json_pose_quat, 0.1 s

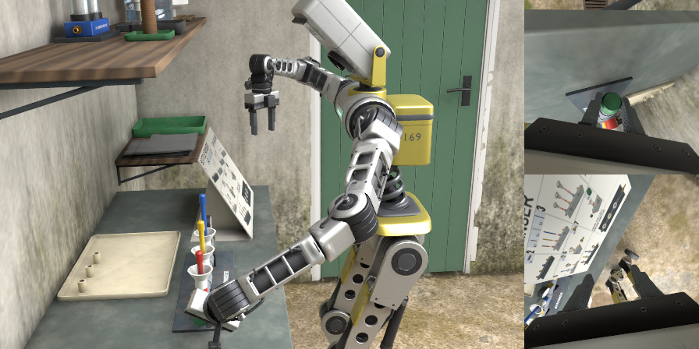R 327 -260 1088, 0 0 -100, -72 -69 0, 66. L 472 434 828, 39 -67 -63, 87 4 49, 33. Base. Camera 311 1530 1529, 1 -95 -32, -100 0 -3
{"right": {"position": [0.327, -0.260, 1.088], "rotation": [0.001, -0.920, 0.393, 0.002], "gripper": 0.066}, "left": {"position": [0.472, 0.434, 0.828], "rotation": [0.423, 0.689, 0.584, -0.076], "gripper": 0.033}, "base": [0.000, 0.000, 0.000]}

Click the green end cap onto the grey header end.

{"left": {"position": [0.472, 0.432, 0.828], "rotation": [0.424, 0.688, 0.584, -0.077], "gripper": 0.000}}
